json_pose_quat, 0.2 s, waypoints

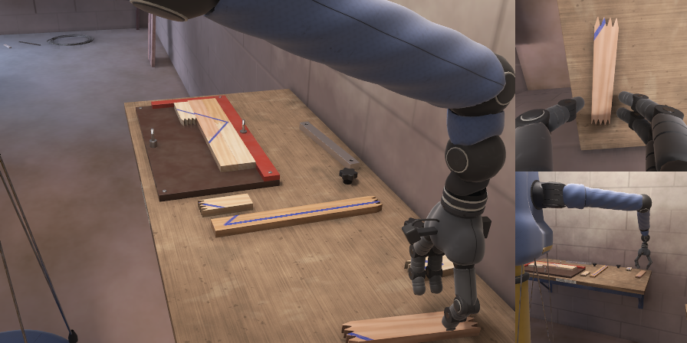R 759 -774 890, 1 1 -100, 28 96 1, 56, tips 0 -40 176, 15 39 178, -15 39 178. Base. Camera 203 -1236 1475, 39 79 -48, 90 -43 2
{"arm": {"position": [0.759, -0.774, 0.890], "rotation": [0.003, 0.144, 0.990, 0.007], "gripper": 0.056, "thumb": [0.000, -0.040, 0.176], "index": [0.015, 0.039, 0.178], "middle": [-0.015, 0.039, 0.178]}, "base": [0.000, 0.000, 0.000]}

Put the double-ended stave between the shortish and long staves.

{"arm": {"position": [0.760, -0.773, 0.884], "index": [0.015, 0.038, 0.178]}}
